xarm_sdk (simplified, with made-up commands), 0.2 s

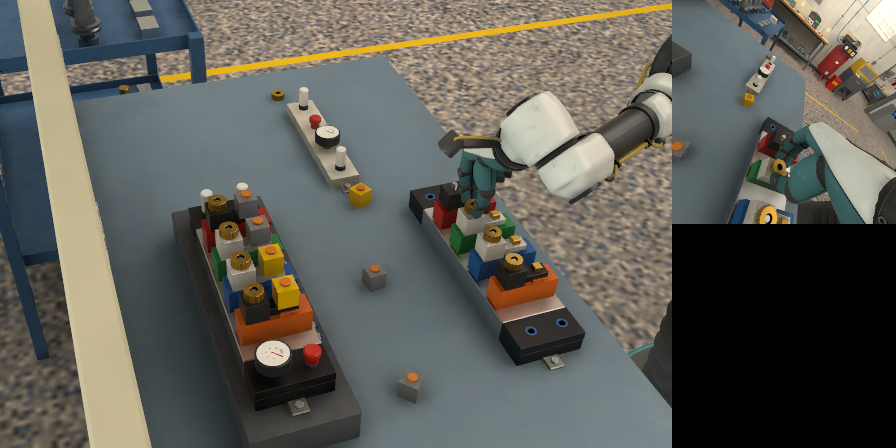R 604 -286 117, 0 -1 -100, -49 -87 1, 16, tips 18 31 124, 23 63 125, 6 60 125, -10 43 56, -22 42 51. Base. Camera 1391 294 858, -51 -57 -64, -76 65 3
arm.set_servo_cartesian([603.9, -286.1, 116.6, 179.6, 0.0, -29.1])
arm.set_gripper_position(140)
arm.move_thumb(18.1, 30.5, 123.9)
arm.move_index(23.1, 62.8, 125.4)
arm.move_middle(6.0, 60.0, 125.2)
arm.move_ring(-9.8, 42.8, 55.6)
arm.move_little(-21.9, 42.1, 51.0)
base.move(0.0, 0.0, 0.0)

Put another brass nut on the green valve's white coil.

arm.set_servo_cartesian([605.2, -285.5, 115.8, 180.1, -0.2, -21.1])
arm.set_gripper_position(137)
arm.move_thumb(16.1, 29.5, 123.9)
arm.move_index(24.1, 63.8, 125.4)
arm.move_middle(6.0, 62.0, 125.2)
arm.move_ring(-10.6, 42.5, 55.7)
arm.move_little(-21.6, 42.1, 51.1)
